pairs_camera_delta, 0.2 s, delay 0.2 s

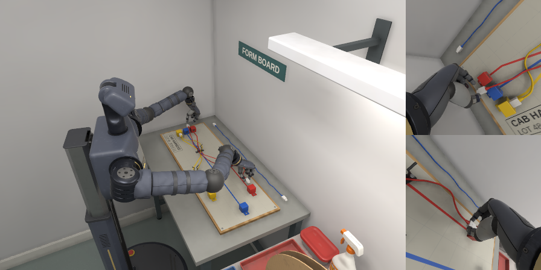R 232 228 1594, 14 92 37, 90 -27 34, 5, tips 16 32 124, 16 60 125, 7 45 63, -10 43 55, -22 42 50. L -85 -94 2043, -43 78 46, -84 -15 -52, 14, tips 15 -26 124, 15 -67 125, 6 -43 74, -10 -40 66, -21 -39 59. Base. Camera 1148, -4 -82 -57

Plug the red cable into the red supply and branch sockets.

R: position x=+0 y=+0 z=+0 grip=-5 thumb thumb_x=+0 thumb_y=+7 thumb_z=-2 index index_x=+2 index_y=-7 index_z=-2 middle middle_x=+0 middle_y=+0 middle_z=+0 ring ring_x=+0 ring_y=+0 ring_z=+0 little little_x=+0 little_y=+0 little_z=+0 | L: position x=+0 y=+3 z=+1 rotation rx=+0.2 ry=+0.1 rz=-0.1 grip=-1 thumb thumb_x=+0 thumb_y=+0 thumb_z=+0 index index_x=+0 index_y=+0 index_z=+0 middle middle_x=+0 middle_y=+0 middle_z=+0 ring ring_x=+0 ring_y=+0 ring_z=+0 little little_x=+0 little_y=+0 little_z=-1 | base forward=+0 left=+0 turn_left=+0.0
